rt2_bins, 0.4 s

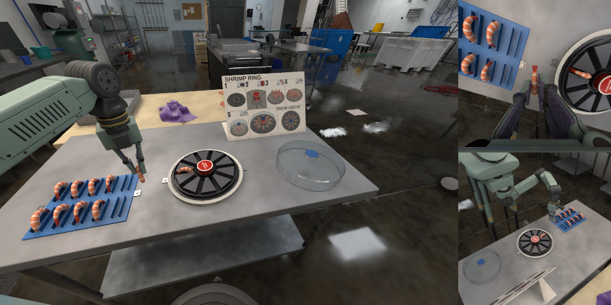R 642 175 974, 0 0 -100, 33 -94 0, 12. Base. Camera 240 -18 1313, 76 -17 -63, -21 -98 0

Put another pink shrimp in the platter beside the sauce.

0 159 77 127 128 129 184 240 128 128 128
